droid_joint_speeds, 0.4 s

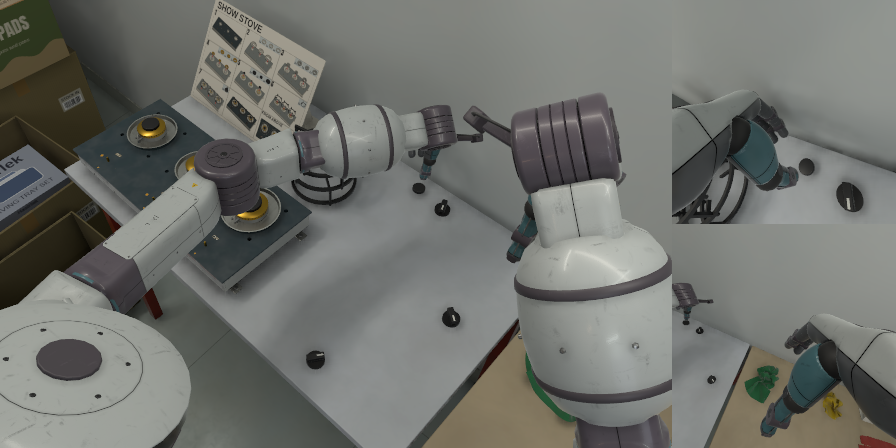R joints 136 36 -51 95 72 -115 48, 718 -172 582, 0 0 -100, 100 0 0, 119, tips 21 -14 152, 30 130 154, 6 130 155. L joints 117 24 -85 48 48 -84 83, 1035 314 103, 0 1 -100, -55 -84 -1, 55, tips 21 -20 153, 30 -96 155, 6 -96 154. Torso joints 365. Base. Camera 188 -366 1183, 40 48 -78, 77 -63 1

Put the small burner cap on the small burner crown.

[0.00, 0.00, 0.00, 0.00, 0.00, 0.00, 0.00, 0.00, 0.000, 0.000, 0.000, 0.000, 0.000, 0.000, 0.000, 0.000, 0.000, -0.09, -0.09, -0.05, -0.15, -0.02, 0.12, 0.06, 0.53, 0.000, 0.000, 0.000, 0.000, 0.000, 0.000, 0.000, 0.000, 0.000, -0.002, 0.000, 0.000, 0.000]
